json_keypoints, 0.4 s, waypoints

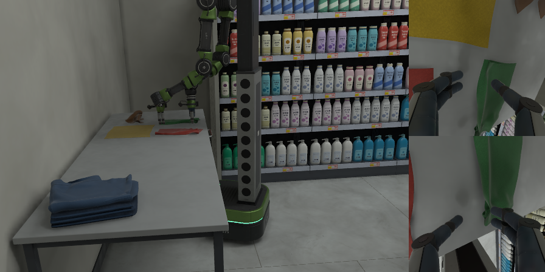R 247 118 850, 15 -41 -90, 31 -85 44, 49, tips 0 -34 146, 12 32 147, -12 33 147. L 436 186 851, 14 -41 -90, 31 -84 44, 50, tips 0 34 145, 12 -33 147, -12 -33 146. Base. Camera -608 2320 1452, 32 -90 -30, -95 -32 -4
{"right": {"points": [229.2, 166.7, 957.6, 236.4, 147.0, 834.5, 258.0, 88.4, 864.7], "thumb": [0.0, -33.9, 145.5], "index": [11.5, 32.5, 146.8], "middle": [-11.5, 32.5, 146.6]}, "left": {"points": [418.9, 235.8, 958.9, 447.1, 156.8, 866.4, 425.5, 215.5, 835.8], "thumb": [0.0, 34.1, 145.3], "index": [11.5, -32.6, 146.7], "middle": [-11.5, -32.5, 146.4]}, "base": [0.0, 0.0, 0.000]}

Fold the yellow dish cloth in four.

{"right": {"points": [263.5, 112.4, 1050.1, 250.7, 147.3, 929.9, 276.7, 76.5, 930.3], "thumb": [0.0, -36.4, 145.5], "index": [11.5, 35.3, 146.8], "middle": [-11.5, 35.0, 146.6]}, "left": {"points": [461.9, 185.1, 1052.0, 475.1, 148.4, 932.3, 449.2, 219.5, 931.6], "thumb": [0.0, 36.2, 145.4], "index": [11.5, -35.3, 146.7], "middle": [-11.5, -35.2, 146.4]}, "base": [0.1, -0.2, 0.000]}
